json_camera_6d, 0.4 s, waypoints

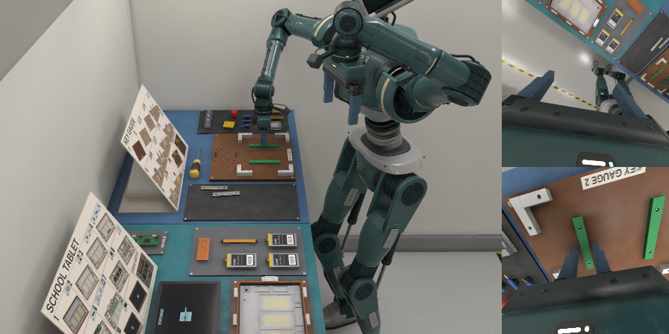R 48 -99 2184, 1 85 53, 0 53 -85, 28. L 204 -135 1322, 0 85 53, -35 -50 80, 110. Base. Camera 1109, 0 -85 -53
{"right": {"position": [0.048, -0.099, 2.184], "rotation": [1.000, -0.006, 0.000, 0.003, 0.533, -0.846], "gripper": 0.028}, "left": {"position": [0.204, -0.135, 1.322], "rotation": [-0.939, 0.186, -0.291, -0.345, -0.497, 0.796], "gripper": 0.110}, "base": [0.000, 0.000, 0.000]}

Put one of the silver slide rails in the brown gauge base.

{"right": {"position": [0.015, -0.095, 2.124], "rotation": [1.000, -0.009, 0.000, 0.005, 0.534, -0.846], "gripper": 0.028}, "left": {"position": [0.204, -0.135, 1.322], "rotation": [-0.939, 0.186, -0.290, -0.345, -0.497, 0.796], "gripper": 0.110}, "base": [0.000, 0.000, 0.000]}
